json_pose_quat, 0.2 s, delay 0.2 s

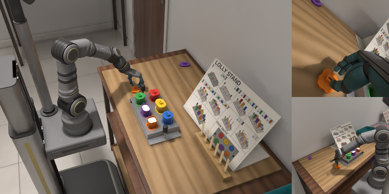R 403 125 56, 0 0 -100, 89 -46 0, 20, tips 13 23 104, 20 55 105, 6 56 105. Base. Camera 49 -1014 1046, 25 70 -67, 94 -34 0
{"arm": {"position": [0.403, 0.125, 0.056], "rotation": [0.002, 0.853, 0.522, 0.000], "gripper": 0.020, "thumb": [0.013, 0.023, 0.104], "index": [0.020, 0.055, 0.105], "middle": [0.006, 0.056, 0.105]}, "base": [0.000, 0.000, 0.000]}

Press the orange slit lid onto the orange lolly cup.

{"arm": {"position": [0.403, 0.125, 0.035], "rotation": [-0.003, 0.853, 0.522, 0.001], "gripper": 0.009, "thumb": [0.013, 0.027, 0.105], "index": [0.020, 0.046, 0.106], "middle": [0.006, 0.050, 0.105]}}
